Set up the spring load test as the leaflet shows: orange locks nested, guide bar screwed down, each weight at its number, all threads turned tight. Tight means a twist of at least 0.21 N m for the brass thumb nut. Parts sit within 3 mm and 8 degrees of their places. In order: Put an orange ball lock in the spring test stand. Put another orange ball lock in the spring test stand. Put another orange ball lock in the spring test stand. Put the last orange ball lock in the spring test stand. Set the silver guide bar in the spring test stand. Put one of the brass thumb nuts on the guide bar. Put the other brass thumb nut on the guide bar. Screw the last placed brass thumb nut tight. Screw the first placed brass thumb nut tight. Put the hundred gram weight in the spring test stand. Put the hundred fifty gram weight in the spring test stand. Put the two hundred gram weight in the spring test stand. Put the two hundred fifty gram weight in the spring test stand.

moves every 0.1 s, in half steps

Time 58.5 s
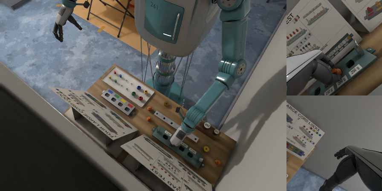C562 R405657422500600500426500432096t515488623i521606624m504606625e420598511 L539734301499600499559502580007t515469624i515438625m507455563e601661369

Li500499500
Lt500502500i500498500
Lt500502500i500498500
L500498500t500503500i500497500
Lt500506500i500493500m500501504
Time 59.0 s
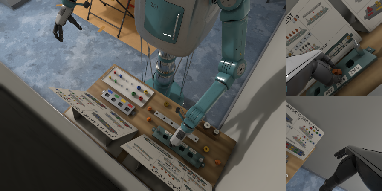C562 R405657422500600500426500432096t515488623i521606624m504606625e420598511 L539734301499600499560501580011t515472624i515436626m507455563e601661369

Li500494500
Lt500502500i500497500m500502508
L500500500m500501507
L500498500t500501501i500499500m500500506
L500490500t500501500m500500502
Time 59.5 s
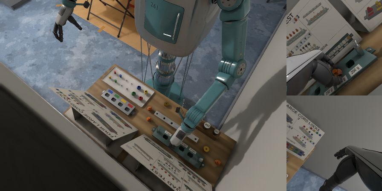C562 R405657422500600500426500432096t515488623i521606624m504606625e420598511 L539734301499600499560501580017t515476624i515430626m507457572e601661369

L501480502t500501500m500500502
L501470509500498500500
L499464518500494500500
L493474542500488500500m500499501
L488488565502484501500i500501500
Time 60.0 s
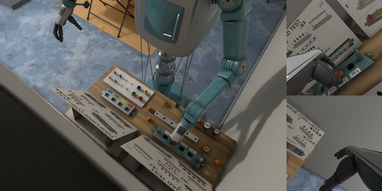C562 R405657422500600500426500432096t515488623i521606624m504606625e420598511 L539727305499600499556502583019t515477624i515429626m507457574e604662374

L486496586500478500500
L483496595501474498500
L471496596501470498500
L453494584501466498500e449522577
L430494564501466498500e438516533
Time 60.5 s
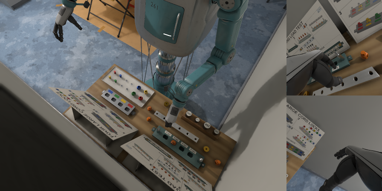C562 R405657422500600500426500432096t515488623i521606624m504606625e420598511 L532726329499600499533501594019t515477624i516430626m507456574e598669397

L412496542501466498500e428510495
L406496521502468499500e420506467
L409496510502472499500e420500453
L428504503500480500500e436496457
L451514502500486500500e453492469
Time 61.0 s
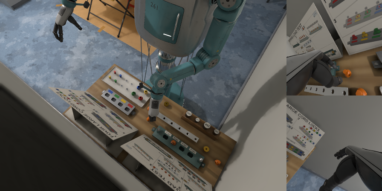C562 R405657422500600500426500432096t515488623i521606624m504606625e420598511 L509725335500600500507500600019t515477624i516430626m507456574e578670390

L475520501e474494477
L489520501500498500500e490496484
L500514500e500498492
hold
L500502500
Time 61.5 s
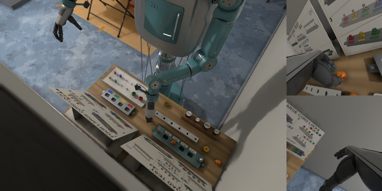C562 R405657422500600500426500432096t515488623i521606624m504606625e420598511 L506729335500600500504500600019t515477624i516430626m507456574e575669386

hold
hold
L500502500502490501500e494500492
L502508499502480501500e488498486
L501520498500482500500e486496491
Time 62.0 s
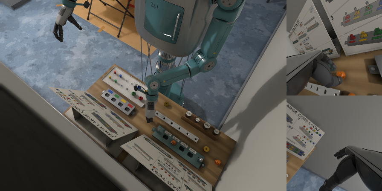C562 R405657422500600500426500432096t515488623i521606624m504606625e420598511 L506730335500600501497499600019t515477624i516430626m507456574e574669385

L501530498
L500532500500498500500
L500524500
L500512500
L500504500
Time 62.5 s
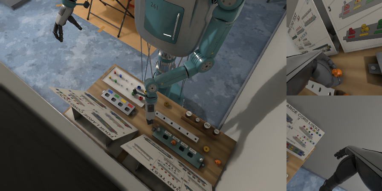C562 R405657422500600500426500432096t515488623i521606624m504606625e420598511 L506736335500600500493500600019t515477624i516430626m507456574e571668385

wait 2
Lt500498500i500503500
Lt500496500i500505500
Lt500496500i500505500
Lt500496500i500506500
Lt500496500i500506500
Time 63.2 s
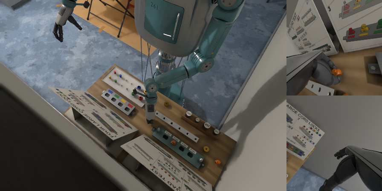C562 R405657422500600500426500432096t515488623i521606624m504606625e420598511 L506736335500600500493500600011t515472624i516436626m507456574e571668385

Li500506500
Lt500496500i501506500
Lt500499500i500503499
Lt500495499i501506498m500500498
Lt501492498i501508497m500500497
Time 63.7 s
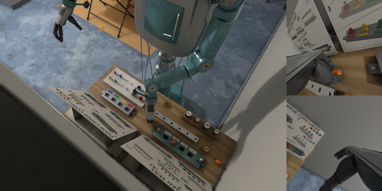C562 R405657422500600500426500432096t515488623i521606624m504606625e420598511 L506736335500600500493500600008t515471625i516440626m507456574e571668385

L500498500i501507498m500500497
L500490500t500491498i501508498m500500497
L502480499m500500497
L512470502500504500500m500500497e530500490
L528468504500512500500e552502487
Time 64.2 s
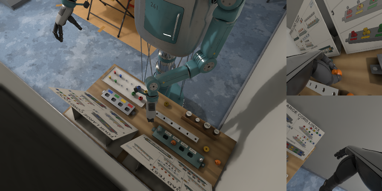C562 R405657422500600500426500432096t515488623i521606624m504606625e420598511 L508731335500600500496500600007t515470624i516440626m507456569e574668384

R500500500 L553478506500524500500t501491498m500500497e583500490
L574488506500532500500e608494489
L581490495500540500500e616480477
L576490477500544500500t501492498m500500497e610466461
L554490447500546500500
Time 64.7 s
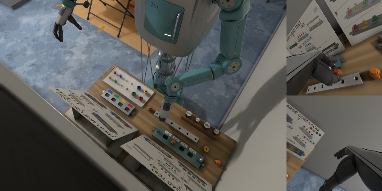C562 R405657422500600500426500432096t515488623i521606624m504606625e420598511 L525728334500600500525500597007t515470624i515440626m507456566e600665379

L532492424500546500500
L513492410500540500500m500499498
L503494409502534501500
L498500424502526501500
L498508445500520500500
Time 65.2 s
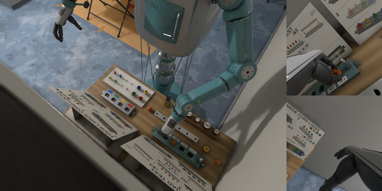C562 R405657422500600500426500432096t515488623i521606624m504606625e420598511 L529727311500600500558499582008t515470624i515440626m507455563e606654361

L501516471
L502518488
L499514498
hold
hold
hold
